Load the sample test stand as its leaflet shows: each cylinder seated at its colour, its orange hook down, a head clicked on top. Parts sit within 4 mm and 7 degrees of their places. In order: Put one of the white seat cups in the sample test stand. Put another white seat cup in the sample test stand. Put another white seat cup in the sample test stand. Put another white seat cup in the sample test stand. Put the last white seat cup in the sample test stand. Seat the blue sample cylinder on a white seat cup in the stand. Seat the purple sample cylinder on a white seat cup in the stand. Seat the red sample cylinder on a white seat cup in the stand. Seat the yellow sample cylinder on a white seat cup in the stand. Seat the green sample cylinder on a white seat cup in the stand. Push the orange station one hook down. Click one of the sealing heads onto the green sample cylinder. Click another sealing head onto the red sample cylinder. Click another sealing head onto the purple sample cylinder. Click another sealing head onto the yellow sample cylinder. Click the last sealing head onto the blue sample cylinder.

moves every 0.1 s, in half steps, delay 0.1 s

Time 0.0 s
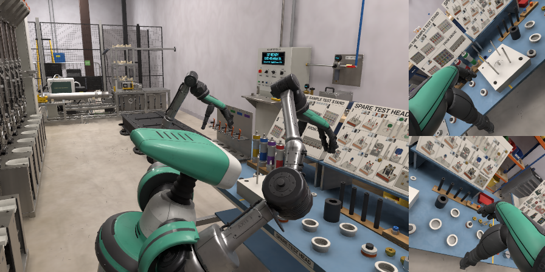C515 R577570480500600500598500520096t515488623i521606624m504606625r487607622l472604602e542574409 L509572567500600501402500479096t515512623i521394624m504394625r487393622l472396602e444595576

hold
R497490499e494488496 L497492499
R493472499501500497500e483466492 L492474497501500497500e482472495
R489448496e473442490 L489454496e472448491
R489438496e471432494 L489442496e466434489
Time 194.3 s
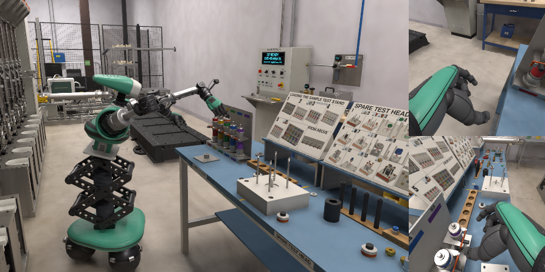C515 R526584690555582517530499405041t515508624i515585625m506543574r490540565l479539559e422565661 L460622781553582478461500408041t515492624i515415626m506457574r490460566l479461559e401577847

B509459501
B510454502
B512449501
B513445501
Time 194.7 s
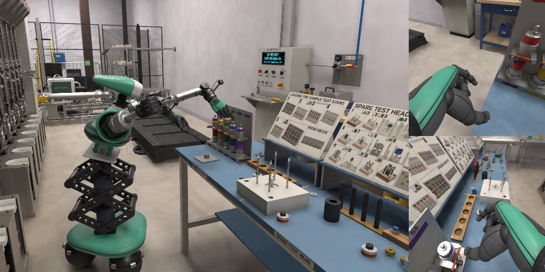C515 R533584673555582517530499405041t515508624i515585625m506543574r490540565l479539559e429565644 L466622764553582478462500408041t515492624i515415626m506457574r490460566l479461559e407577830

B514441501
B514437502
B515434502
B515431502
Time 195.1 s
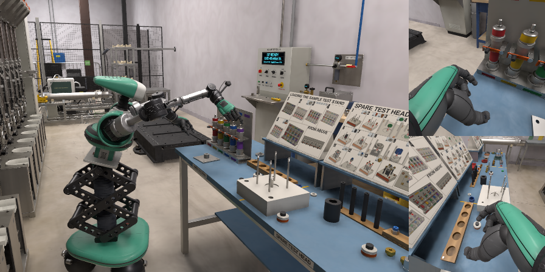C515 R542584650554582517531500405041t515508624i515585625m506543574r490540565l479539559e438565621 L475622741553582478462500407041t515492624i515415626m506457574r490460566l479461559e415577807

B516429502
B517426502
B517425502
B517423502
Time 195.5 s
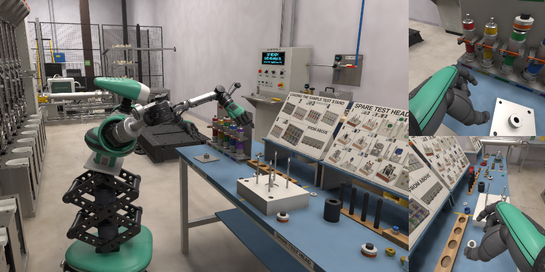C515 R553584623554582517531500405041t515508624i515585625m506543574r490540565l479539559e449565594 L485622713553582479463500407041t515492624i515415626m506457574r490460566l479461559e426577779

B517422502
B518421502
B518421502
B518421502
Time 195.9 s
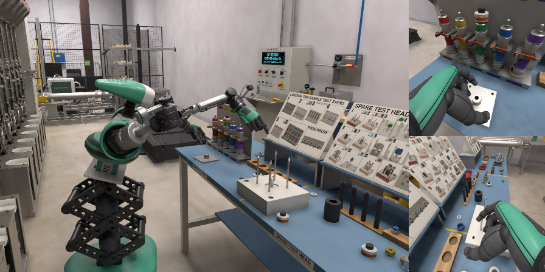C515 R565584594554582518532500405041t515508624i515585625m506543574r490540565l479539559e461565564 L497622684553582479463500407041t515492624i515415626m506457574r490460566l479461559e437577750

B518421502
B518422502
B518424502
B517425502
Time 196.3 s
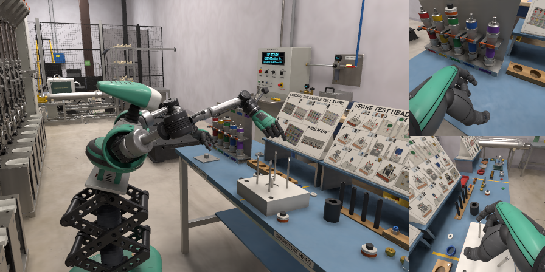C515 R577585565554582518532500405041t515508624i515585625m506543574r490540565l479539559e474565535 L508622654553582480464500407041t515492624i515415626m506457574r490460566l479461559e448577720

B516427502
B516430502
B515433502
B515436502
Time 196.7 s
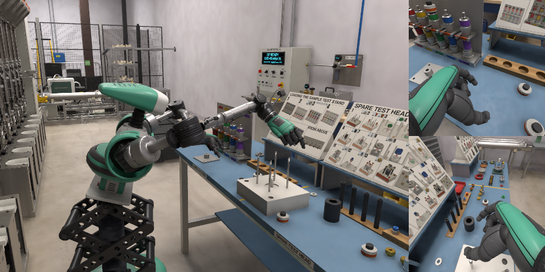C515 R588585539554582518533500406041t515508624i515585625m506543574r490540565l479539559e485565508 L519622628554582480464500407041t515492624i515415626m506457574r490460566l479461559e458577694

B514439502
B513443501
B511446501
B511451501
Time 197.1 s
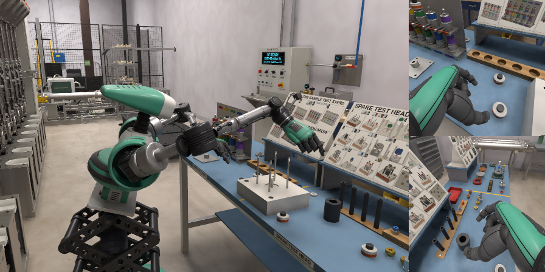C515 R598585518554582519533500406041t515508624i515585625m506543574r490541565l479539559e494565486 L528622606553582480465500406041t515492624i515415626m506457574r490460566l479461559e467577672

B510456501
B509461501
B508466501
B507471501
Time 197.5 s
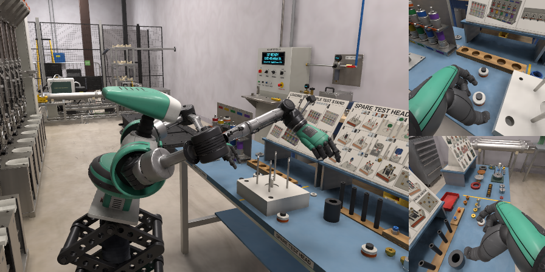C515 R604585503554582519534500406041t515508624i515585625m506543574r490541565l479539559e501565471 L534622591554582480465500406041t515492624i515415626m506457574r490460566l479461559e473577656

B505476501
B504481501
B503487500
B502493500
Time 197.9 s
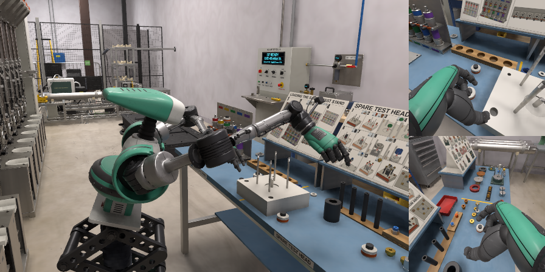C515 R608585495554582519534500406041t515508624i515585625m506543574r490541565l479539559e504565464 L537622584554582480465500406041t515492624i515415626m506457574r490460566l479461559e476577649

hold
hold
hold
hold
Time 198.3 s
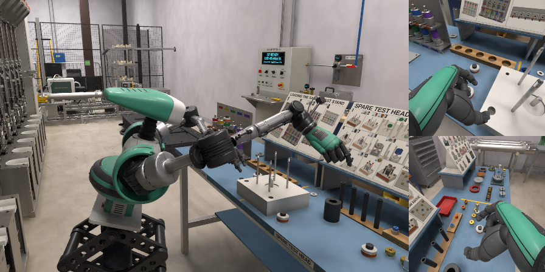C515 R608584496554582519534500406041t515508624i515585625m506543574r490541565l479539559e505565463 L537622584554582480465500406041t515492624i515415626m506457574r490460566l479461559e476577648

hold
R500520485500498500500 L505488520500498500500
R500542467500496500500 L509478544500494500500
R501568445500494500500 L518474573500492500500
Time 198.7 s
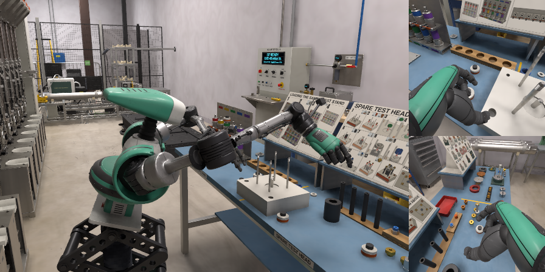C515 R608590492554582520535500406041t515508624i515585625m506543574r490540565l479539559e504566460 L539620589554582481467500405041t515492624i515415626m506457574r490460566l479461559e474577651

R501580431500492500500 L523484588500490500500e448508546
R501590425500490500500 L526506600500488500500e448516544
R502592427500490500500 L524528599500488500500e450522540
R500594428500490500500 L521550594500488500500
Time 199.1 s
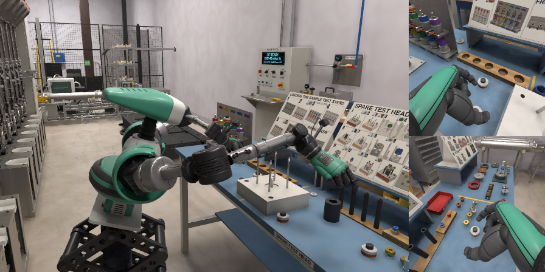C515 R608608477552582523541499409041t515508624i515585625m506543574r490540565l479539559e500575447 L544622609555582485474500403041t515492624i515415626m506457574r490460566l479461559e464580659

R501592429502492499500 L521556583500488500500
R501592429502492499500 L517552565500490500500
R500590434500492500500 L512538545
R499576445500492500500 L505520524501496497500
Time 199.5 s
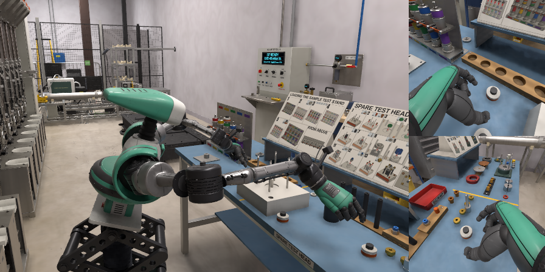C515 R608625465551582526546500411041t515508624i515585625m506543574r490540565l479539559e495583439 L547631620556582488479500402041t515492624i515415626m506457574r490460566l479461559e458586664

R500554461500494500500 L500508509
R499526478
hold
R500500500
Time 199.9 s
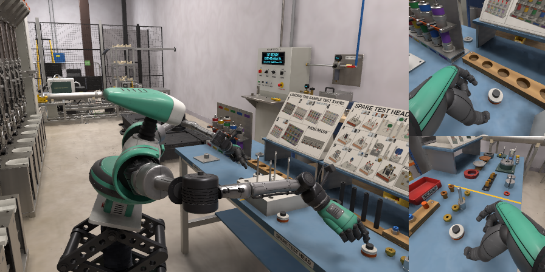C515 R608632460550582528548500412041t515508624i515585625m506543574r490541565l479539559e493586436 L547632622557582489481500402041t515492624i515415626m506457574r490460566l479461559e458586664

hold
hold
R514508502e512496512 L513510500
R529520506e524498524 L528520503
R546536510e540504539 L546536505
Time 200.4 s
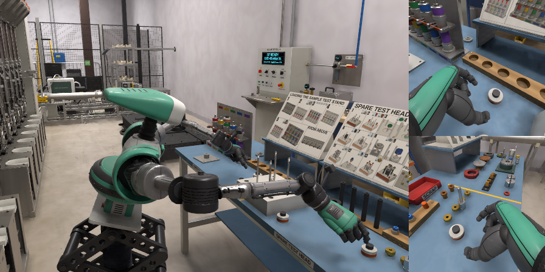C515 R610633460550582528548500412041t515508624i515585625m506543574r490541565l479539559e495586439 L548633622557582489481500402041t515492624i515415626m506457574r490460566l479461559e460587663

R556546512e547512549 L554544508
R552548513 L551546505
R541546512 L538544502
R527538510 L528536498500500500500e524508485
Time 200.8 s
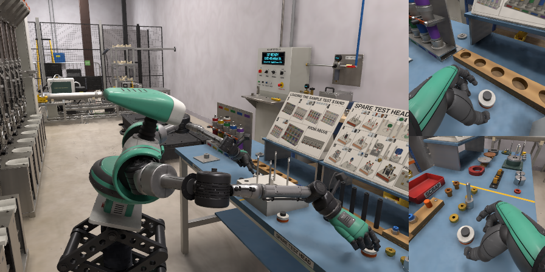C515 R620642463550582528548500412041t515508624i515585625m506543574r490541565l479539559e504589448 L558642623556582489481500402041t515492624i515415626m506457574r490460566l479461559e466590660

R517530508 L518528496e518504487
R509518505 L510516498
hold
hold
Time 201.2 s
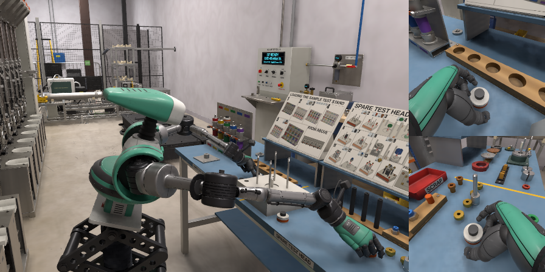C515 R623648464550582528548500412041t515508624i515585625m506543574r490541565l479539559e506591451 L562647623556582489481500402041t515492624i515415626m506457574r490460566l479461559e469590658

hold
hold
Rt500502500i500496500 Lt500498500i500502500
Rt500505500i500494500 Lt500496500i500504500
Ri500494500 Lt500496500
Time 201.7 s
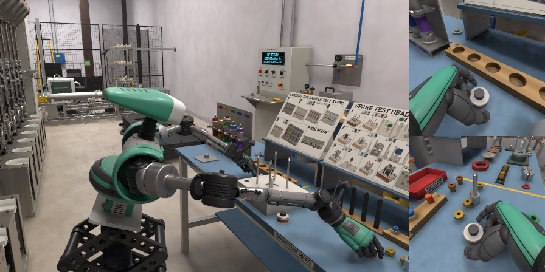C515 R623648464550582527548500412039t515509624i515583625m506543574r490541565l479539559e506591451 L562647623556582489481500402040t515491624i515416626m506457574r490460566l479461559e468590658

Rt500504500i500495500 Lt500496500i500504500
Rt500503500i500495500 Lt500496500i500505500
Rt500503500i500495500 Li500505500
Rt500504500i500496500 Lt500496500i500505500
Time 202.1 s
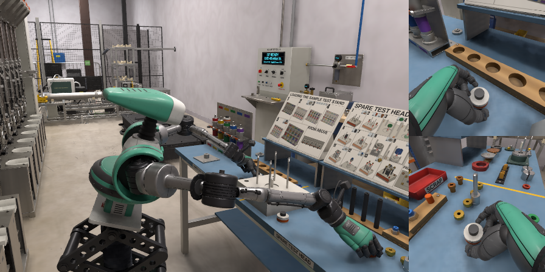C515 R623647464550582527548500412031t515514624i515576625m506543574r490541565l479539559e506591451 L562647623556582489481500402032t515486624i515422626m506457574r490460566l479461559e468590658

Rt500504500i500496500 Lt500496500i500506500
Rt500504500i500496500 Lt500496500i500506500
Rt500501500i500501500 Lt500496500i500506500
Rt500506499i500495499 Li500504499
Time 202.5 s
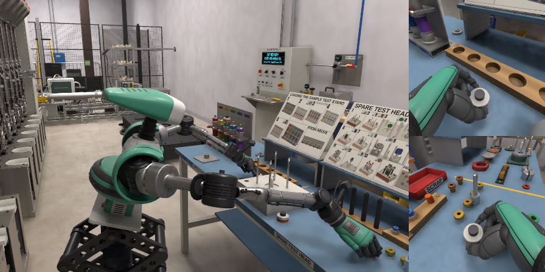C515 R623647464550582527548500412026t515517624i515574625m506543574r490541565l479539559e506591451 L562647623556582489481500402026t515483625i515427626m506457574r490460566l479461559e468590658

Rt501512498i501488498m500500497r500500497l500500498 Lt501490499i501510498m500500498r500500498l500500499
Rt501517497i502483497l501500497 Lt501484497i502516496m500500497r500500497l500500497
Rm500500497r500500497 Lt501482496i502517496m500500497
Rt501518497i502483496m500500497r500500497l501501497 Lt501481496i502518495m500500497r500500497l501500497
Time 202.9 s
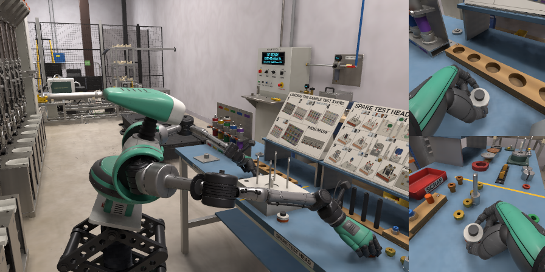C515 R623648464550582527548500412024t515519624i516572625m506543571r490540562l479539556e506591451 L562647623556582489481500402024t515481624i516428625m506457571r490460564l479461557e468590658

Rm500500497 Lm500500497r500500497
R498494501m500500497r500500497l500500498 L497494499m500500497r500500497l500499498
R498474501m500500497r500501497l500500498 L497474499m500500497r500500497l500500498
R497450503 L498450501
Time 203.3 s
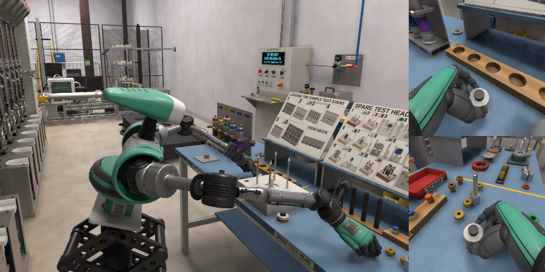C515 R623645464550582527548500412023t515519624i515572625m506543567r490541559l479540553e506591451 L562644623556582489481500402024t515481624i515428625m506456567r491460560l479460554e468590658

R489428520t502517496m500500497r500501498l500501498 L494424505500498500500i502518496m500500497r500500497l500499498
R479420540500502500500 L487410510500496500500e483464506
R471420562500504500500m500501498r500501498 L483398515500492500500m500500497r499499498l500499498
R466428575500506500500 L480396518500490500500
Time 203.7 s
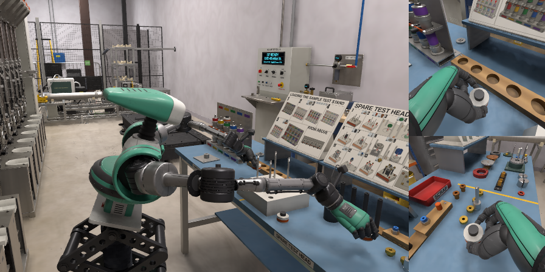C515 R620631471551582527547500412023t515519624i515572625m506544564r490542557l479541552e504584450 L560629624557582491483500401024t515481624i515428625m506456564r490460558l479459552e465584660

R463432583500506500500m500501499r499501499l500501499 L479396521498488501500m500499499r500499499l500499499
R463434583500506500500e500482509 L481396520498488501500e485464500
R463432583500506500500e504462522 L480392518500490500500m500499499r500498499e487460495
R463436583501506502500 L481392515503490501500e490462493
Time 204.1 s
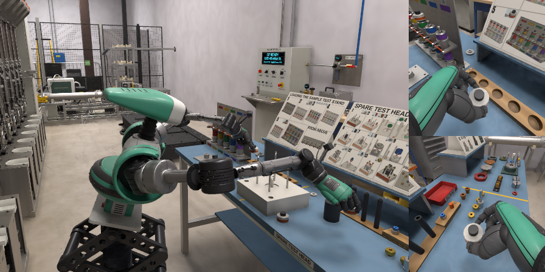C515 R613619487552582525543500410024t515519624i515572625m506545563r490542556l478542551e505579452 L556608629557582495491500400024t515481624i515428625m506455563r490459556l478458551e462577660

R462430586500504500500 L481394515500490500500e492466493
R460438585501504502500 L481404515500488500500e497466488
R461438584500504500500 L486420513500490500500
R463436583500506500500 L491440509
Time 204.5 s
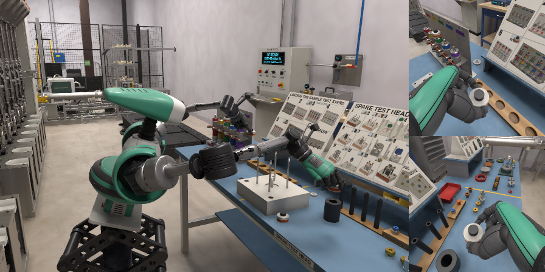C515 R605605504553582523540500408024t515519624i515572625m506545563r490542556l478542551e506571460 L552588632557582499498500400024t515481624i515428625m506455562r490458556l478458551e461571658

R461438584500506500500 L495470504
R462434586501506502500 L497488503500498500500
R461436582501506502500 L498498501
R463440578500504500500
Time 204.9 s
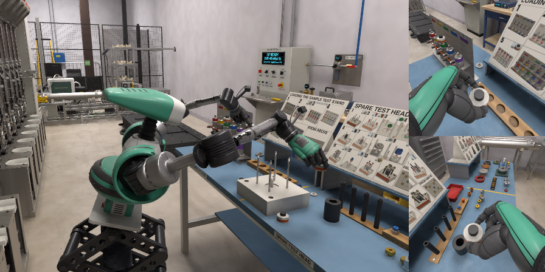C515 R597591522554582520535500406024t515519624i515572625m506545563r490542556l478542551e507564471 L552584632557582500500500400024t515481624i515428625m506455562r490458556l478458551e461569657

R471452562500504500500
R479466545
R489480523
hold
